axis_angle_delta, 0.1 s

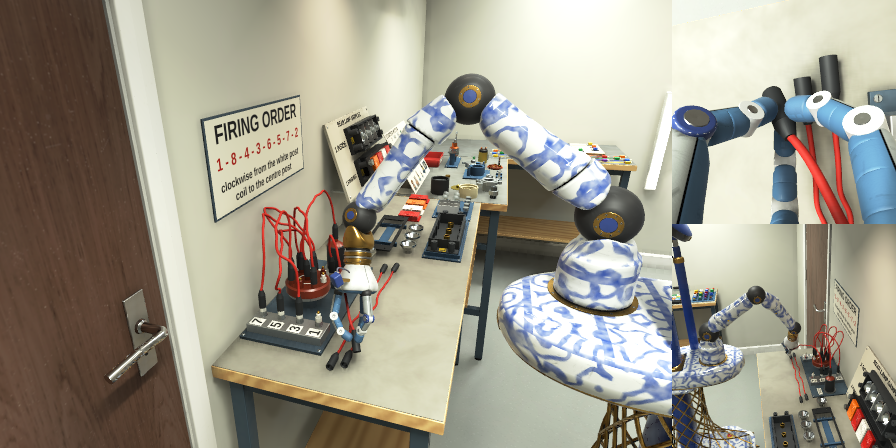R 509 160 61, -10 48 -87, 75 -54 -38, 11, tips 0 -14 145, 11 3 144, -12 8 146. Base. Camera 271 894 623, 32 -87 -37, -94 -34 -3

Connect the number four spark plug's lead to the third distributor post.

position: 1.0 -1.0 2.3; rotation: -0.57 -0.54 0.62 9.7; gripper: 2.4; thumb: 0.0 2.5 -1.6; index: -3.2 -1.4 -2.7; middle: 3.4 -2.0 -3.0
base: 0.0 0.0 0.0
